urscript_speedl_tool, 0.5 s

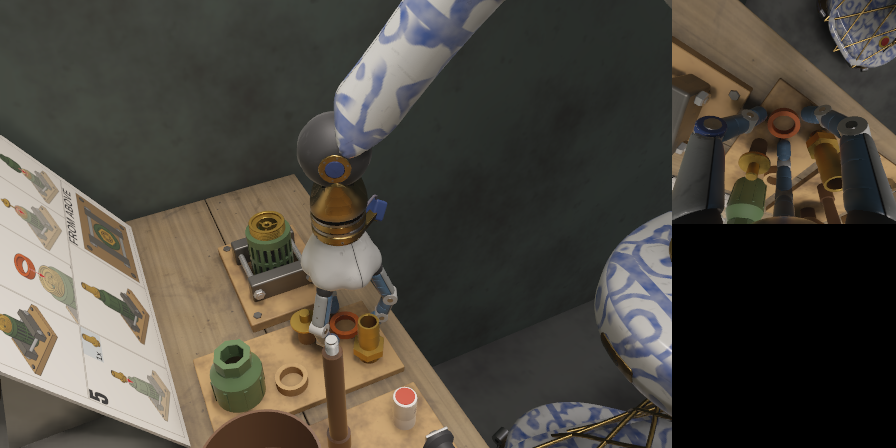R -15 555 493, 0 100 1, 50 0 -87, 46, tips 0 -31 147, 27 15 147, -27 15 147. Base. Camera 580, -3 63 78, 100 5 0

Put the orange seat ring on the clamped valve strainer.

speedl(in_tool([0.000, 0.000, 0.000, 0.00, 0.00, 0.00]), a=5)
rq_move(218)
set_thumb([0.000, 0.018, -0.003])
set_index([-0.020, -0.013, -0.004])
set_middle([0.019, -0.010, -0.005])
set_base([0.000, 0.000, 0.000])
